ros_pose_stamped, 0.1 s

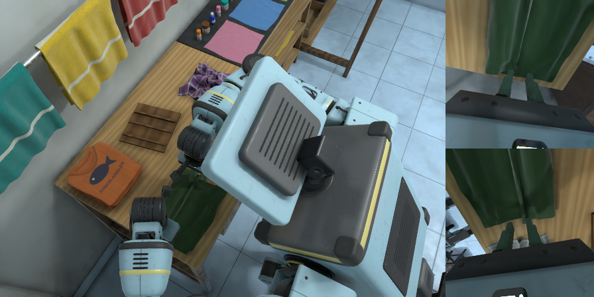R 474 13 844, -1 0 -100, 100 -7 -1, 26. L 490 224 845, 1 0 -100, -100 8 -1, 26. Base. Camera 217 372 1811, 21 -43 -88, -91 -41 -2
right_pose: {position: {x: 0.4738, y: 0.0133, z: 0.8440}, orientation: {x: -0.731, y: -0.682, z: 0.003, w: 0.001}}
right_gripper: {position: 0.0261}
left_pose: {position: {x: 0.4897, y: 0.2241, z: 0.8445}, orientation: {x: -0.680, y: 0.733, z: -0.004, w: 0.002}}
left_gripper: {position: 0.0262}
base: {forward: 0.0000, left: 0.0000, turn_left: 0.000}

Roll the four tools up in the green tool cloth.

right_pose: {position: {x: 0.4451, y: 0.0167, z: 0.8414}, orientation: {x: -0.731, y: -0.682, z: 0.003, w: 0.001}}
right_gripper: {position: 0.0281}
left_pose: {position: {x: 0.4619, y: 0.2249, z: 0.8419}, orientation: {x: -0.680, y: 0.733, z: -0.003, w: 0.001}}
left_gripper: {position: 0.0282}
base: {forward: -0.0002, left: 0.0001, turn_left: 0.000}
